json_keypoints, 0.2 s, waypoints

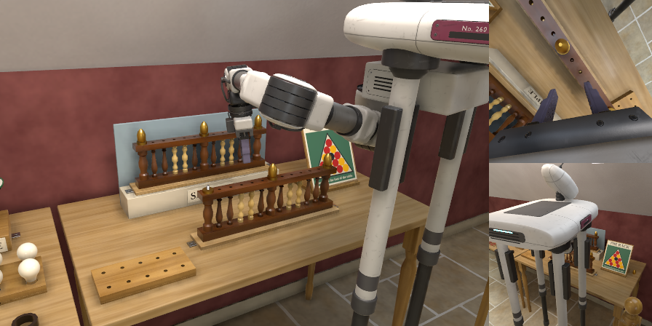R 549 172 228, -8 -9 -99, -82 57 2, 51. Base. Camera -283 897 635, 70 -61 -36, -65 -76 3
{"arm": {"points": [558.4, 182.9, 347.3, 577.8, 152.0, 227.6, 519.6, 191.9, 228.7]}, "base": [0.0, 0.0, 0.000]}

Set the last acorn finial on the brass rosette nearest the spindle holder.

{"arm": {"points": [559.0, 120.9, 357.1, 582.0, 94.6, 237.0, 523.9, 134.4, 237.9]}, "base": [-0.2, -0.1, 0.000]}
